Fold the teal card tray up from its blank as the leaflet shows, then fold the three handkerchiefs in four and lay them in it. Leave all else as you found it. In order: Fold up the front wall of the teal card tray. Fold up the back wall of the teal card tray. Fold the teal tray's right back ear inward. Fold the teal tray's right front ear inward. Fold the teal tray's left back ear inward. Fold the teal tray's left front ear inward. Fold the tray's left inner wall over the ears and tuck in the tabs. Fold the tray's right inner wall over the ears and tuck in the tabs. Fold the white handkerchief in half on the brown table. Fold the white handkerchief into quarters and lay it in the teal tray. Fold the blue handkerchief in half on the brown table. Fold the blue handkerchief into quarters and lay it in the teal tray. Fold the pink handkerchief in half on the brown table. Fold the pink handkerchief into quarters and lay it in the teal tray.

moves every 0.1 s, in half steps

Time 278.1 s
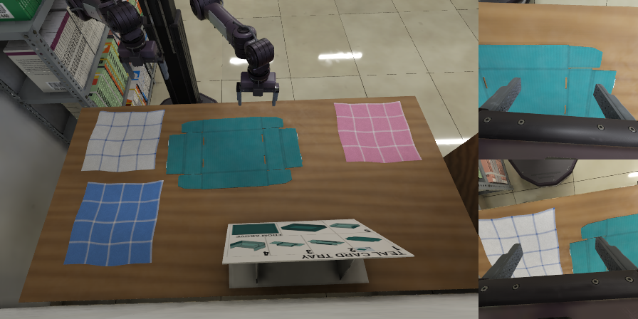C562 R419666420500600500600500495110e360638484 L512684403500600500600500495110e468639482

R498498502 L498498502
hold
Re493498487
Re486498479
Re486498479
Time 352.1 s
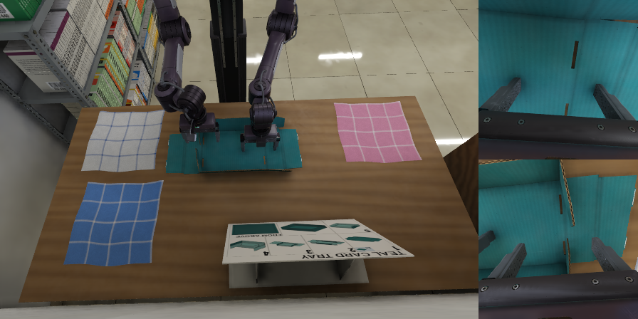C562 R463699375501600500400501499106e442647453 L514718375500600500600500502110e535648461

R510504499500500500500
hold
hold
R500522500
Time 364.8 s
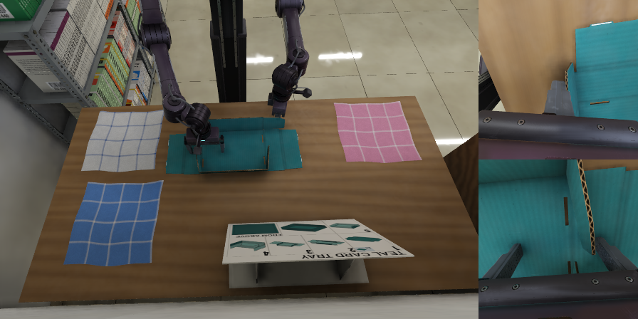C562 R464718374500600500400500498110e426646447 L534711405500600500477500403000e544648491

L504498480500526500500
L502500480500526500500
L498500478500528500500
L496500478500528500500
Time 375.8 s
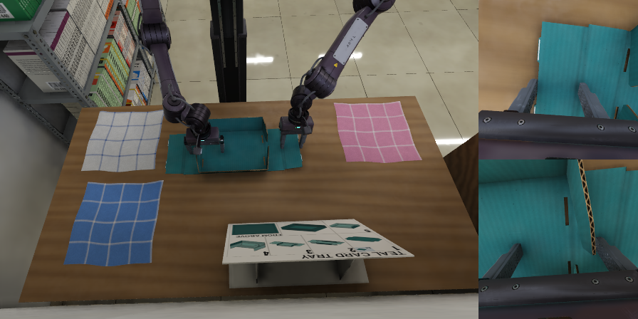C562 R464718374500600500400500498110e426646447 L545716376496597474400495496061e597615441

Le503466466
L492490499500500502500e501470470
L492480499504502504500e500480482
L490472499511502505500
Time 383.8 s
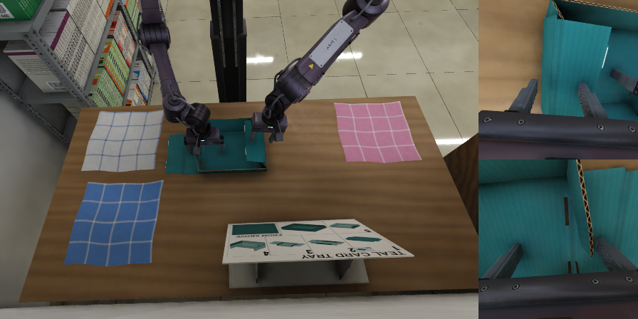C562 R464718374500600500400500498110e426645447 L515701375480598499402480498060e581607419

hold
hold
hold
R501514506
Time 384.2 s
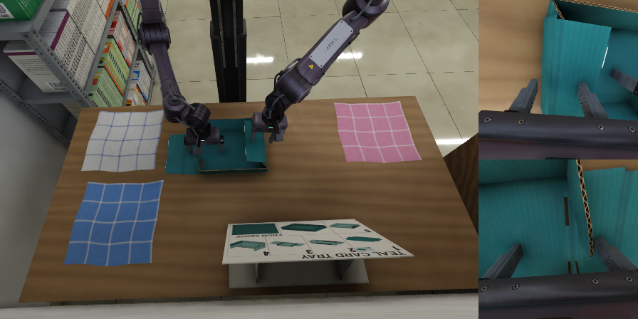C562 R464718374500600500400500498110e426645446 L515702375480598499402480498060e581607419

L502514502
L504508502
L504502502
L508496501
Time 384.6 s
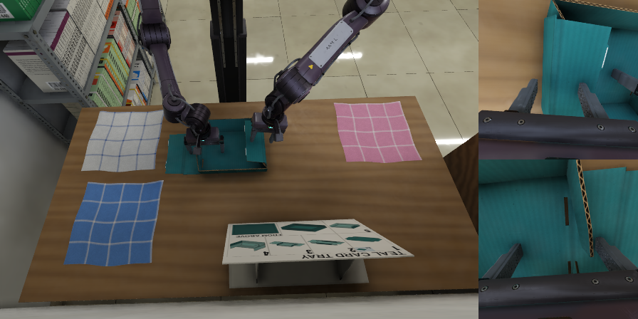C562 R464718374500600500400500498110e426646447 L515701375481598500402481498061e581607419

L512494503
L516494502
R499512506 L516498502
L512500503
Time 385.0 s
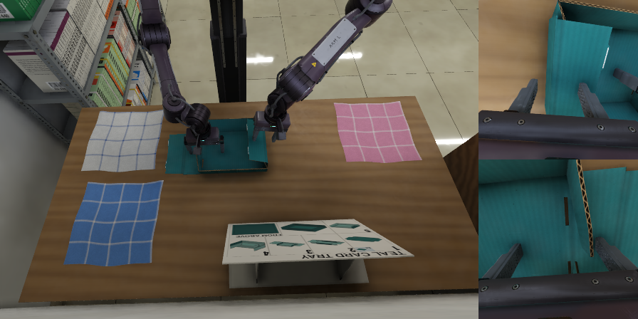C562 R464718374500600500400500498110e426646447 L518700375481598499402481498061e583606420

hold
hold
R499514506
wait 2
L508498501
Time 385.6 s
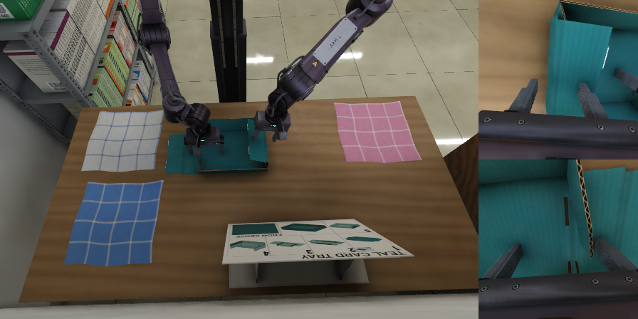C562 R464718374500600500400500498110e426646447 L518700375482598499402482498061e584606420

L512490503
L514488503
L514488503
L512490503
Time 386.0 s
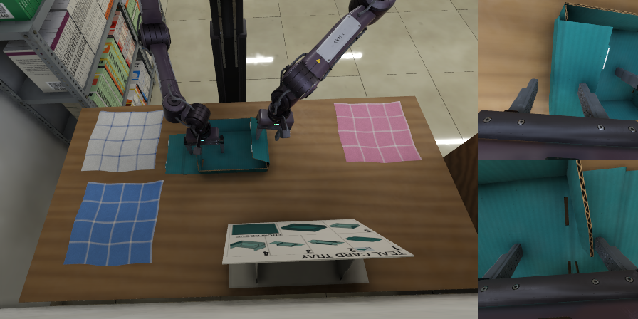C562 R464718374500600500400500498110e426646447 L520697375482598499402482498061e586604421

L510492501
hold
hold
hold
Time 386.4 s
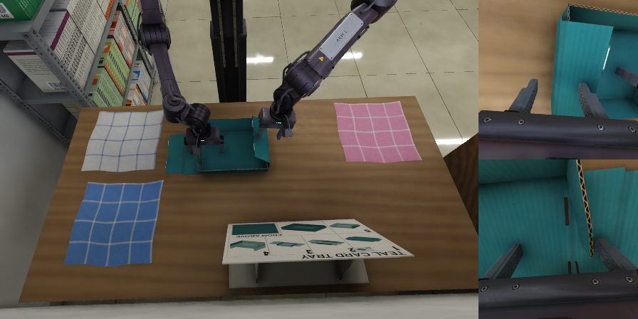C562 R464718374500600500400500498110e426646447 L522696375482598499402482498060e586604421

L496506500
L492512501500500498496
L488518501
L486522501500500500492
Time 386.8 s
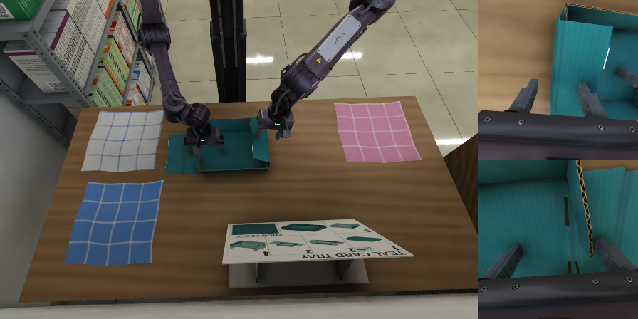C562 R464718374500600500400500498110e426646447 L520698375482598499402482498061e585605420

L486522501
L488520501500500498488
L492520501
L494522501502500498495
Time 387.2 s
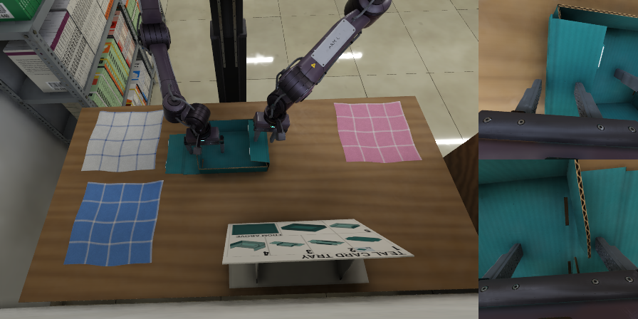C562 R464718374500600500400500498110e426646447 L517701375482598499402482498049e583607420

L498522502502500496500
L498522502499500494500
hold
hold
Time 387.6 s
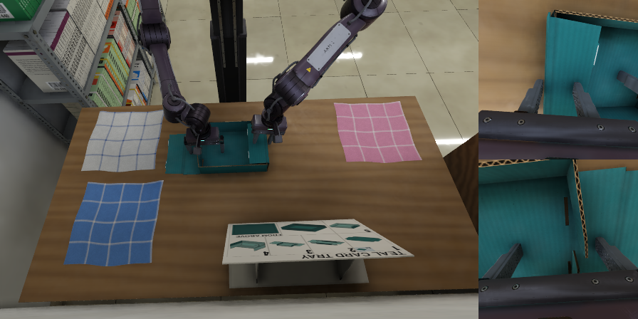C562 R464718374500600500400500498110e426646447 L516704375483599499401483498044e580608419

hold
L502508502502500496495
L502512502501500492500
L502516502499500490493
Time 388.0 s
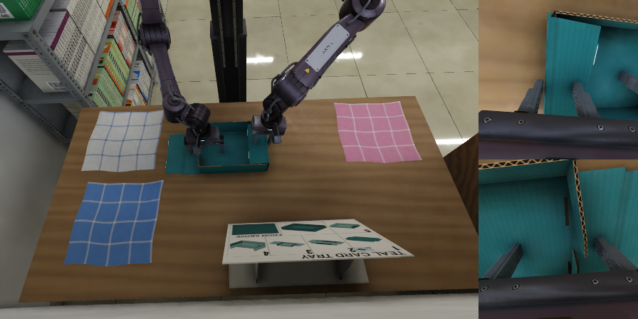C562 R464718374500600500400500498110e426646447 L516705375485599500401485498044e579608418

L502516502499500490500
L504518502501500490495
L504518502501498490500
L504516502501500490497
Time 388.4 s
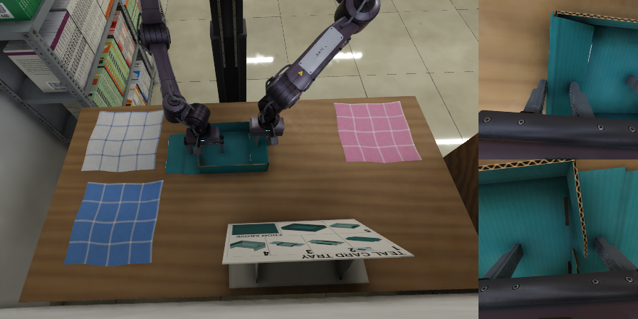C562 R464718374500600500400500498110e426646447 L516707375492600499400492498034e576609416

L504514502501500490500
L504512502501500490500
hold
hold
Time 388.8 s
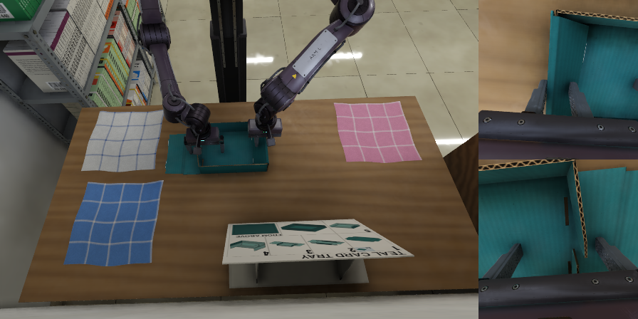C562 R464718374500600500400500498110e426646447 L517709375498600500400498498032e572609415

hold
L506508501500500496496
L506510503
L506510503500500496495
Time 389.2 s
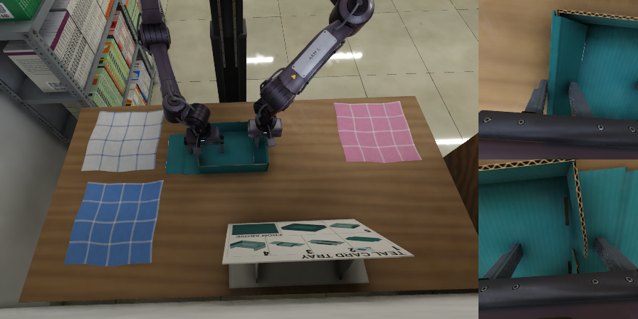C562 R464718374500600500400500498110e426646447 L517709375499600500400499498032e572609415

L508510503
L508510501
L510510501502500500495
L510510501
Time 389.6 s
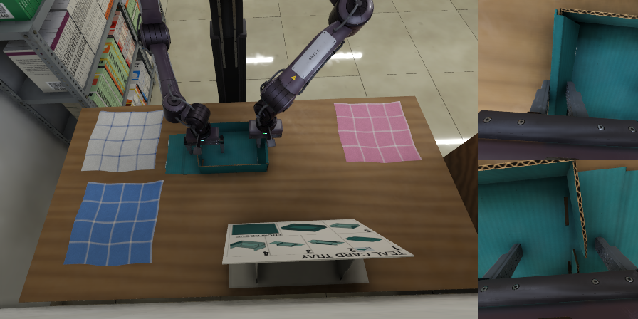C562 R464718374500600500400500498110e426646447 L518711375499600500400499498023e572610415

L510508501500500498495
L510506503
L512508503500498496495
R499514506 L514508503
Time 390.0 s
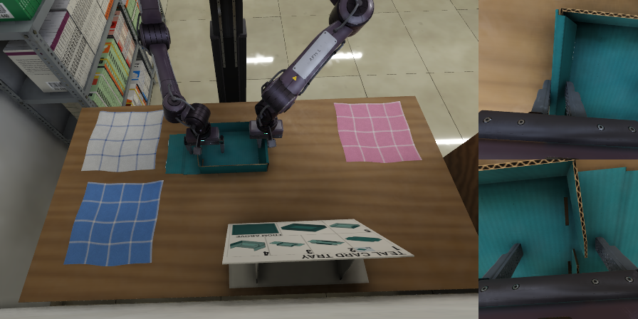C562 R464718374500600500400500498110e426646447 L518711375499600500400499498020e572610415

hold
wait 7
L508506503500500496510
L504506502500500496508
L500506502
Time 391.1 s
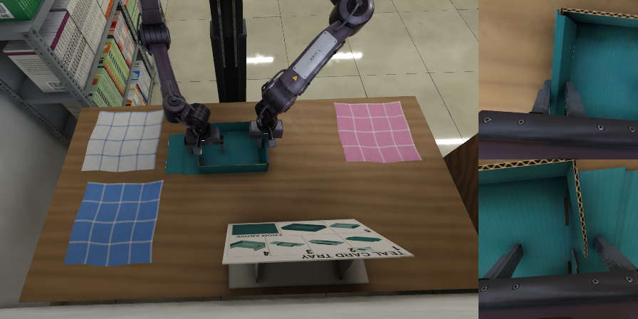C562 R464718374500600500400500498110e426646447 L518711375498600500400498498020e572610415

L498510502500498496509
L496516502
L498518502
L500518502
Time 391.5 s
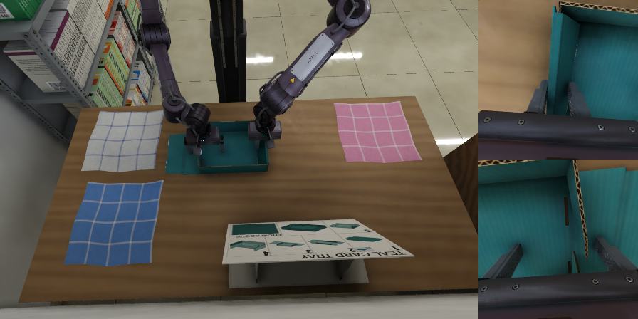C562 R464718374500600500400500498110e426646447 L517713375499600500400499497029e571611415

L502518502
L502514502
hold
L502504500
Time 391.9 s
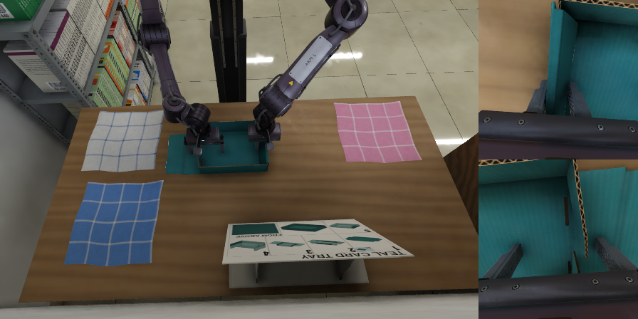C562 R464718374500600500400500498110e426646447 L517716375500600499400500497029e570612415

hold
hold
L504500500502500500495
L506498501
L508498501500500498500
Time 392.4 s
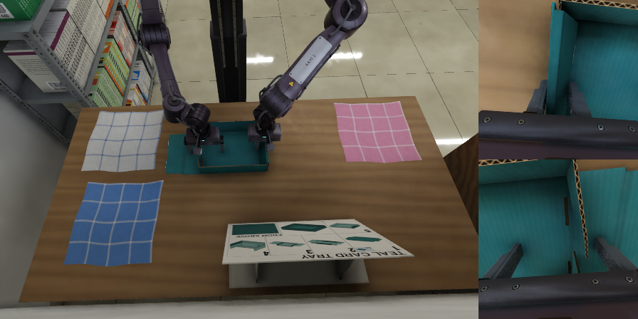C562 R464718374500600500400500498110e426646447 L517716375499600500400499498029e569612415

L510496501
L512496501500500496495
hold
L512498499500500496495
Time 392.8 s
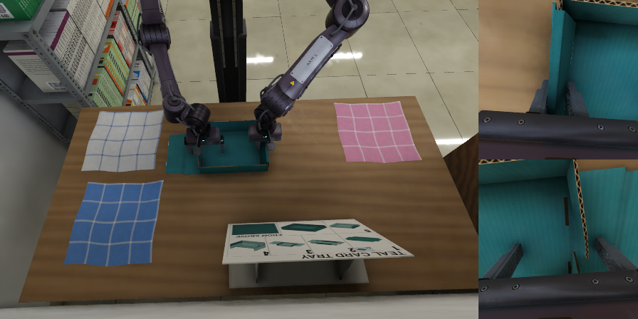C562 R464718374500600500400500498110e426646447 L518716375499600500400499498025e570612416

L514498499
L512498501500500496495
L512498501
L510498499500500496495
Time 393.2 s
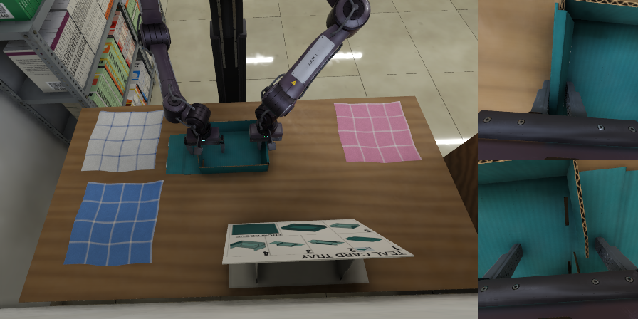C562 R465718374500600500400500498110e426646447 L518716375498600500400498498021e571612416

hold
L508498499500500496495
hold
L508498499500500496495
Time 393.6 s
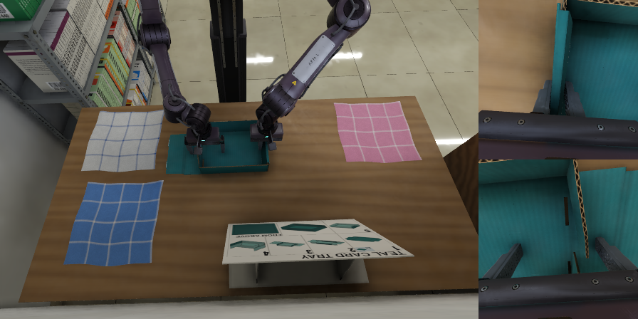C562 R465718374500600500400500498110e426646447 L519716375498600500400498498018e571612416

hold
L506498499
L506498499500500496495
L506498499500500496495
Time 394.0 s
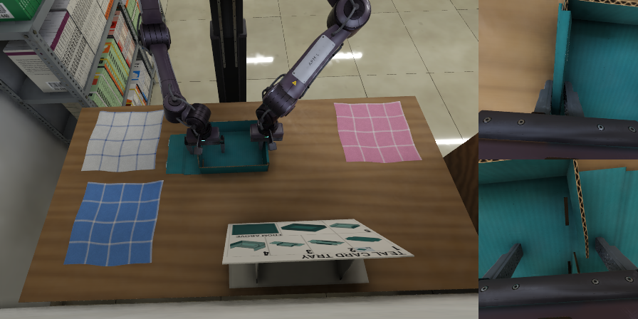C562 R465718374500600500400500498110e426646447 L519716375498600500400498498016e571612416

hold
L504498500
L504498500500500496495
hold
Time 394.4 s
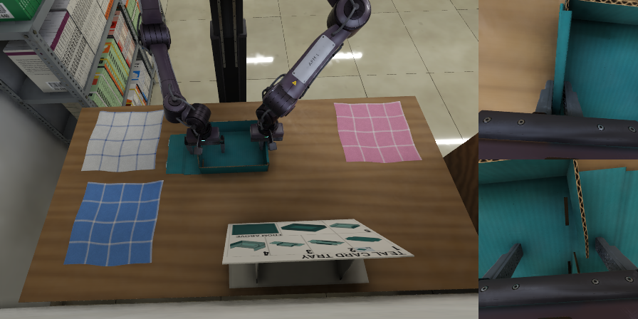C562 R465718374500600500400500498110e426646447 L519716375499600500400499498013e571612416

hold
hold
L502498500500500498496
hold
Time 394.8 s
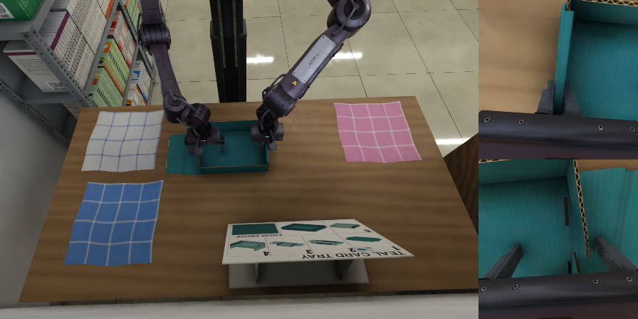C562 R465718374500600500400500498110e426646447 L520716375499600500400499498010e571611416

hold
L500498500500500498497
hold
hold
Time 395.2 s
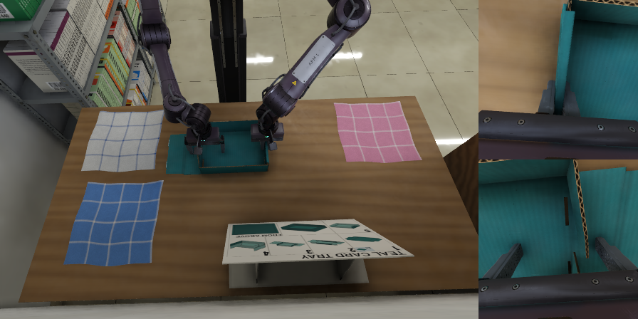C562 R465718374500600500400500498110e426646447 L520716375500600500400500498009e571611416

L498498500500500500497
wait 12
L496500498
hold
L498502500
L498504500
L498506500
L498508500
